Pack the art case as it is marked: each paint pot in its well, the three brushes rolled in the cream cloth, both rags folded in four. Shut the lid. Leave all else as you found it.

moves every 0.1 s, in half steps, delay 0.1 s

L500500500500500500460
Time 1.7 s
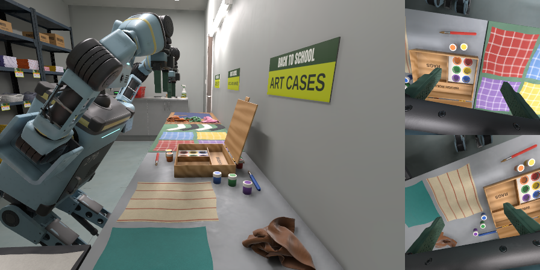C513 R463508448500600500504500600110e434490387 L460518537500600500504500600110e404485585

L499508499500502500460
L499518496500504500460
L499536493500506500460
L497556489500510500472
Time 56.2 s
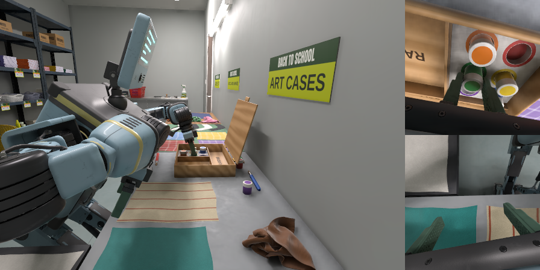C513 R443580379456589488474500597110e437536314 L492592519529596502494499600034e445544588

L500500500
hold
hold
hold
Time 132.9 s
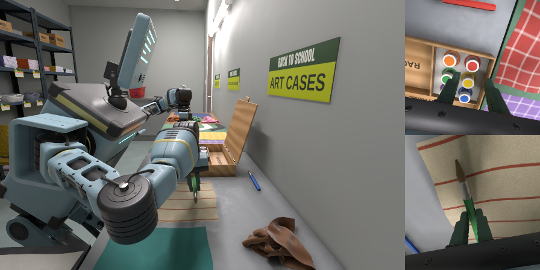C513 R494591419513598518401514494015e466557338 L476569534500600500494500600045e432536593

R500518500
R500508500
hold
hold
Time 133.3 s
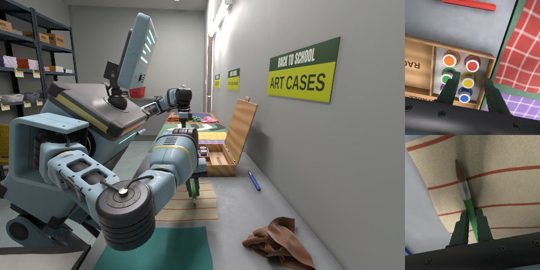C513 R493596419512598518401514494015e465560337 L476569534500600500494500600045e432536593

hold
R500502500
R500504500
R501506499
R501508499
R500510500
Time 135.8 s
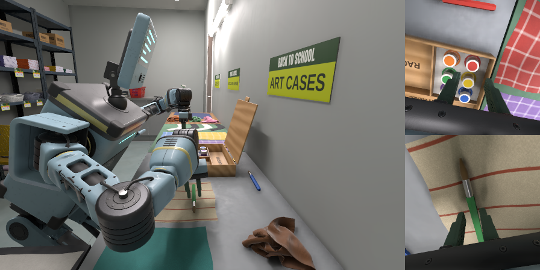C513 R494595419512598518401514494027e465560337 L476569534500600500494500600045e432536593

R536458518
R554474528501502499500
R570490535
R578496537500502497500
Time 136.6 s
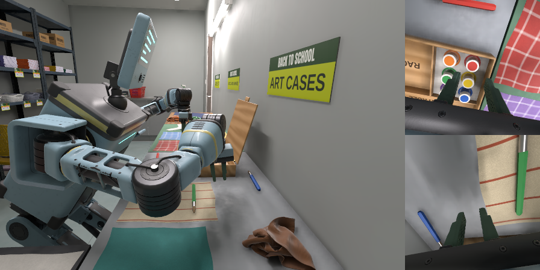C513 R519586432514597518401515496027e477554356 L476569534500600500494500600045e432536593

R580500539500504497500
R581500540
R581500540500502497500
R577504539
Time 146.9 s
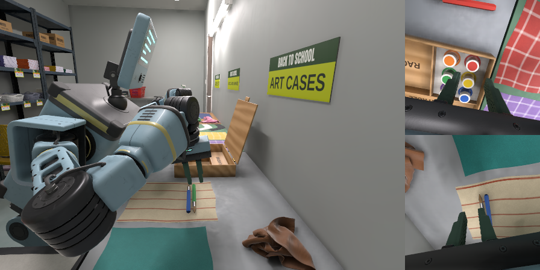C513 R495569392516597518402518494022e450548322 L476569534500600500494500600045e432536593

R500500500
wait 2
B495496503
B487488508
B478479513
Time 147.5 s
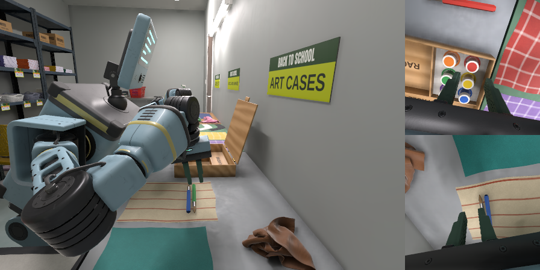C513 R495570392516597518402517493022e450548321 L475570534500600499493501600045e431536593

B471473516
B467470518
B467470519
B470472518
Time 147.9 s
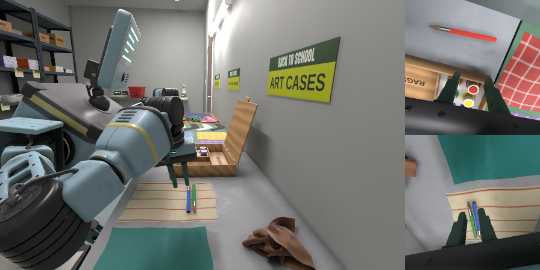C513 R484569386515597519402518488022e444548314 L457569526500600500488500599045e412536584

B475476515
B481482511
B490491506
hold
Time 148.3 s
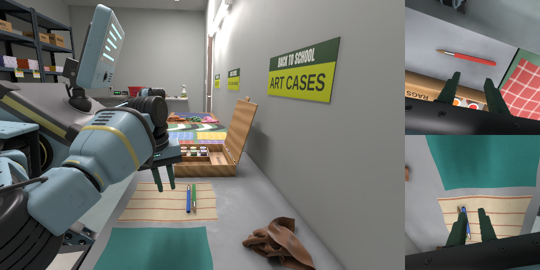C513 R476569380515597520403518484022e438548307 L443569520500600500484500599045e394536575

hold
hold
hold
hold
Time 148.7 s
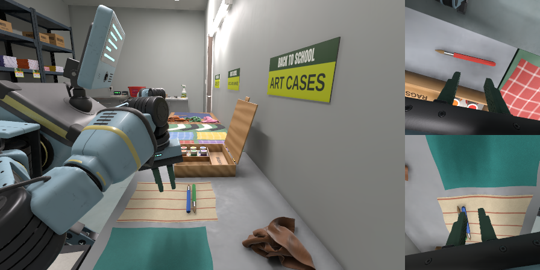C513 R476569381514597520403518484022e438548307 L443570520500600500484500599045e393536575

hold
hold
L500502500500504500497
L500504500500510500500
L500506500500518500497
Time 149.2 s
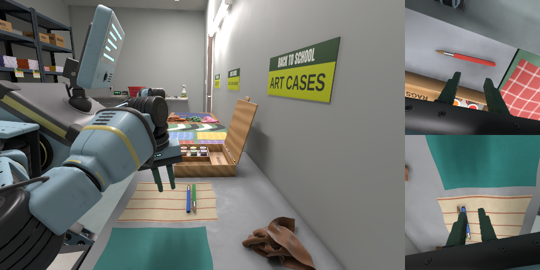C513 R476569381514597520403518484022e438548307 L443570520500600500485500599042e393536575

L499510499500524500500
L499512499500528500497
L499512499500528500500
L499510499500528500497
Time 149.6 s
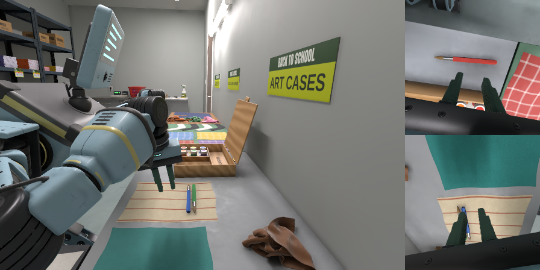C513 R476569381514597520403518484022e438548307 L443572520500600500505500600036e393537575

L499510501500530500500
L499512501500530500500
L499512499500528500500
L499512499500528500500
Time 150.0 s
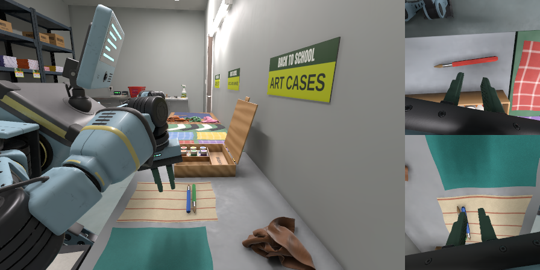C513 R476569381514597520403518484022e438548307 L443574520500600500525500597033e392538575

L499512499500530500500
L500512500500530500497
L500512500500528500500
L499512499500528500500
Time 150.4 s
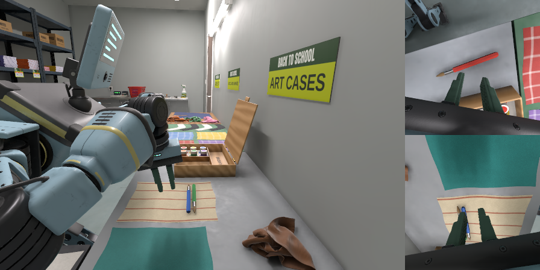C513 R476569381514597520403518484022e438548307 L442577520500600500546500589030e392539576

L499510499500530500500
L500510500500530500500
L500512500500528500500
L499512499500528500500
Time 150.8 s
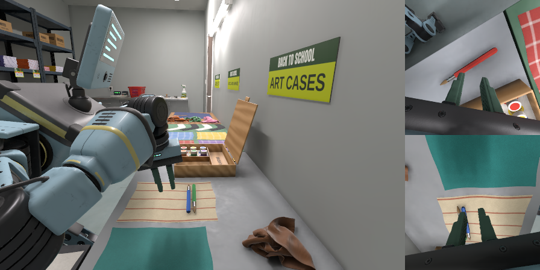C513 R476569381514597520403518484022e438548307 L442579520500600500565500576030e392540576

L497512500500530500500
L497512500500530500500
L500512500500528500500e499498499
L500510500500528500500e496496499
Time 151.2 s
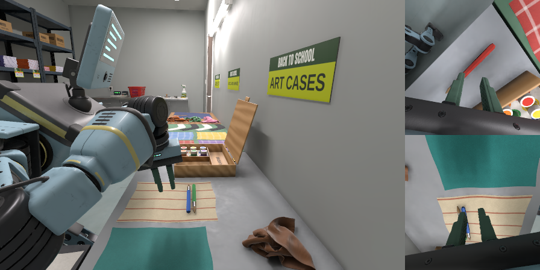C513 R476569381514597520403518484022e438548307 L442582519500600500580500560030e391541576

L499512499500530500500
L499512499500530500500
L500512500500528500500
L500512500500528500500
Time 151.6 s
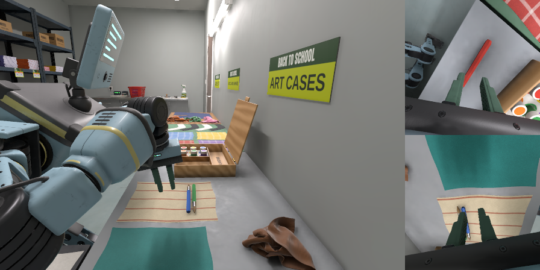C513 R476569381514597520403518484022e438548307 L442585519500600500592500540030e391541576

L499512499500528500500
L499518499500524500500
L500526500500518500500
L499536501500510500500
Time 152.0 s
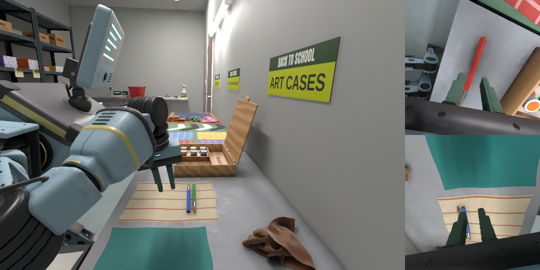C513 R476569381514597520403518484022e438548307 L442588519500600500598500521030e390542576

L500540500500504500500
L500532500
L500522500
L500512500500500500500
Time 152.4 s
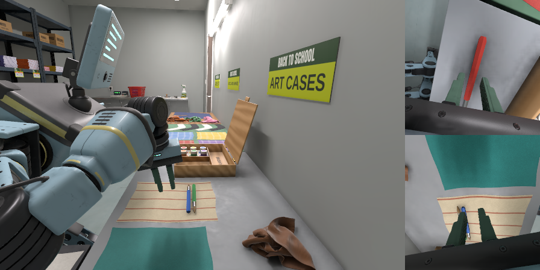C513 R476569381514597520403518484022e438548307 L441596519500600500599500516030e390544576

hold
hold
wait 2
L500502500
L500504500
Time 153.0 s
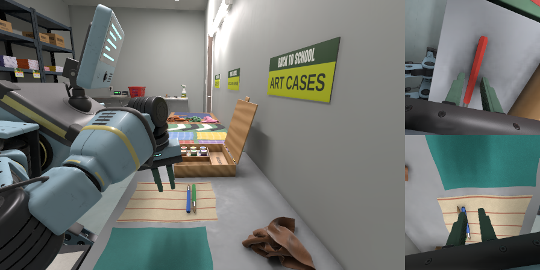C513 R476569381514597520403518484022e438548307 L441597519500600500599500516030e390545576

L500506500
L500508500
L500508500
L500508500
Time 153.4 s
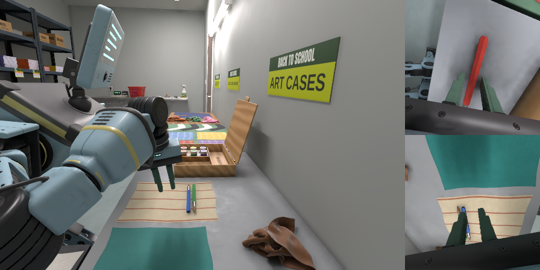C513 R476569381514597520403518484022e438548307 L441599519500600500599500516030e390545576

L500508500
L500508500
L499506499
L500500500
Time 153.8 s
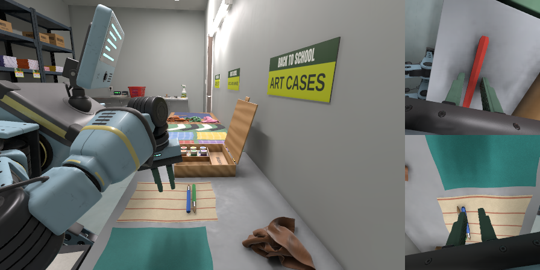C513 R476569381514597520403518484022e438548307 L441600519500600500599500516030e390545576

hold
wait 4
L500500500500500500496
hold
L500500500500500500496
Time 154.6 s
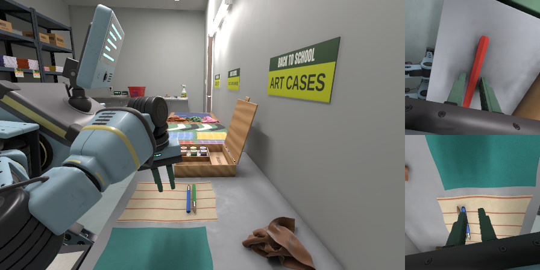C513 R476569381514597520403518484022e438548307 L442600519500600500599500516026e390545576

hold
L500500500500500500496
hold
L500500500500500500496
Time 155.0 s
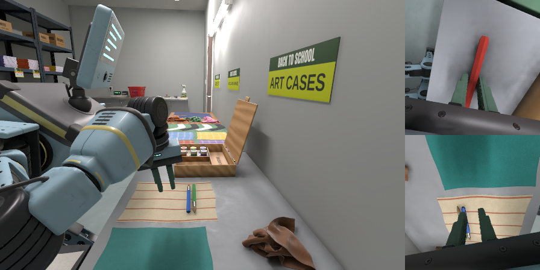C513 R476569381514597520403518484022e438548307 L442600519500600500599500516018e390545576

hold
L500500500500500500496
hold
L500500500500500500496
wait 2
L500488500
L499472499
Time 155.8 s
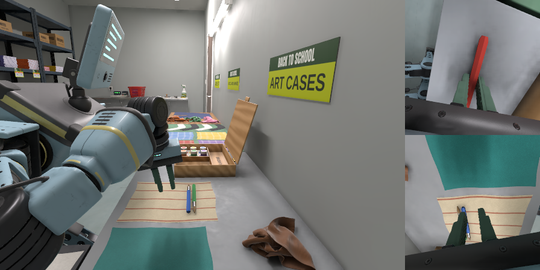C513 R476569381514597520403518484022e438548307 L442600519500600500599500516015e390545576

L501454493
L503444483
L504452465501502501500
L506466445501504501500
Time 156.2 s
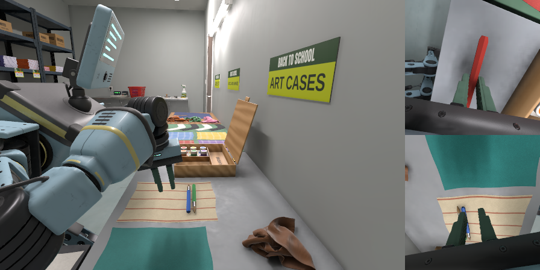C513 R476569381514597520403518484022e438548307 L442591517500600500599500516015e392543576

L510480429500504500500
L512488419500504500500e584474465
L512492414500504500500e590474457
L510492415499506501500e584474451
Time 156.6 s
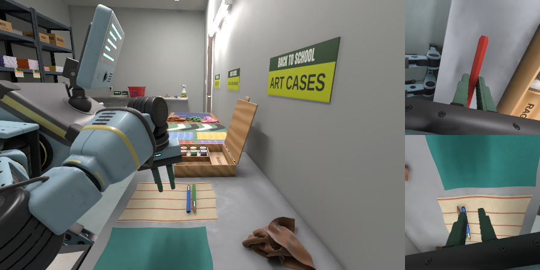C513 R476569381514597520403518484022e438548307 L444585503500600501599500513015e409538570

L512492416499506501500
L513490418499504499500
L515492416499504499500
L517494416500504500500e568480430
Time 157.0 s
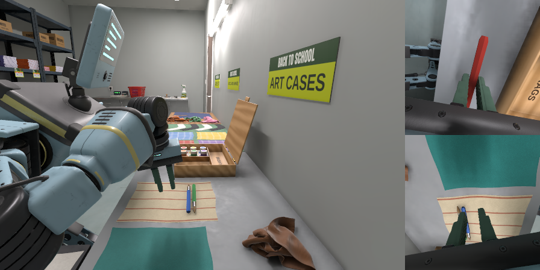C513 R476569381514597520403518484022e438548307 L446583484500600500600500509015e427533558

L526498419e563482424
L533500423e554490427
L537502425e549498430
L540504425e543496430
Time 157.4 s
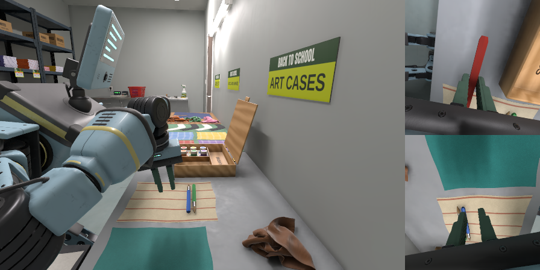C513 R476570381514597519403518484022e438549307 L452583466499600501600501507015e441530542

L540506425e539498426
L540506425e534498425
L542506426
L543506427
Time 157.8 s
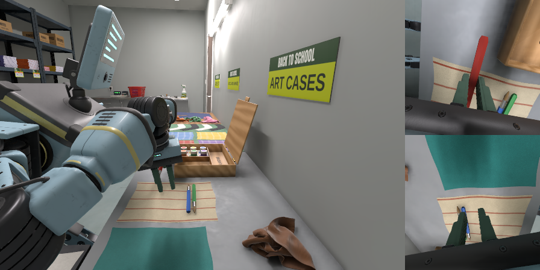C513 R476569381514597520403518484022e438548307 L461584449499600501600501507015e450529525

L549508433
L557510441
L566512453
L572514461
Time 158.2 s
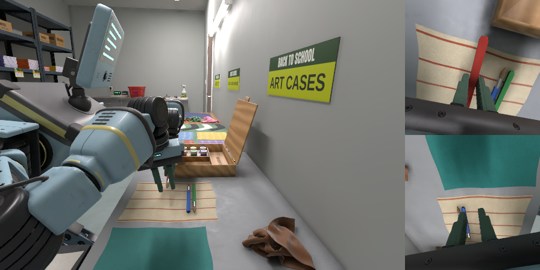C513 R476569381514597520403518484022e438548307 L472586434499600501600501507015e455531509

L572518467e506512450
L568520471e504512453
L551522480e504516462
L532526487e501516479
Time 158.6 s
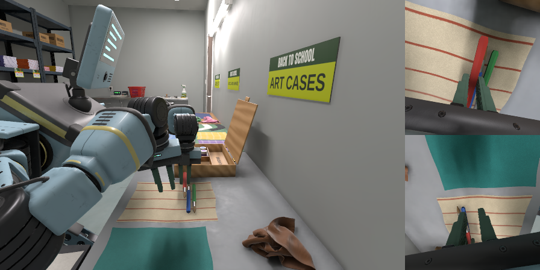C513 R476569381514597520403518484022e438548307 L487590426499600501600501507015e457535497

L516524496e501510490
L506514500
L500508500
hold
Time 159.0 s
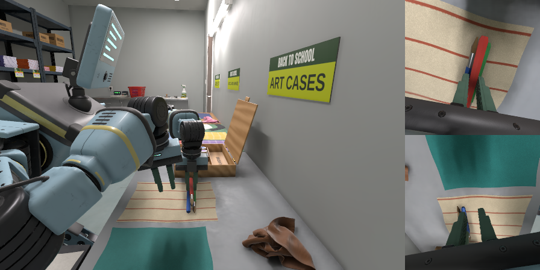C513 R476569381514597520403518484022e438548307 L492594425500600501600500507015e458537493

hold
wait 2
L499502501
L499504501
L499506501
